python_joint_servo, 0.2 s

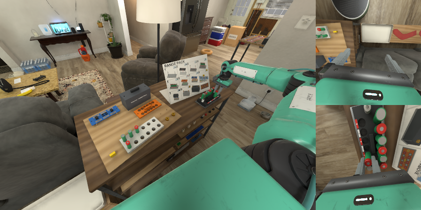R joints 103 80 -119 68 -82 76 -112, 501 -747 78, 0 1 -100, 99 15 0, 20. L joints 151 69 -123 123 120 -100 50, 405 348 367, 0 0 -100, 0 100 0, 110. Torso joints 625. Base. Head -28 45. Camera 126 -39 599, 63 -33 -71, -46 -89 0
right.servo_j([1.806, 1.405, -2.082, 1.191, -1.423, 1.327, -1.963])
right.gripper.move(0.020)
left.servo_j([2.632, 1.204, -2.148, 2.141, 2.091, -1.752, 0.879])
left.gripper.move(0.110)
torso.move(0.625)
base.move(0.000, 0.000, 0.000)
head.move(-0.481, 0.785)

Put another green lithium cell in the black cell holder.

right.servo_j([1.792, 1.402, -2.083, 1.184, -1.411, 1.312, -1.969])
right.gripper.move(0.010)
head.move(-0.479, 0.785)
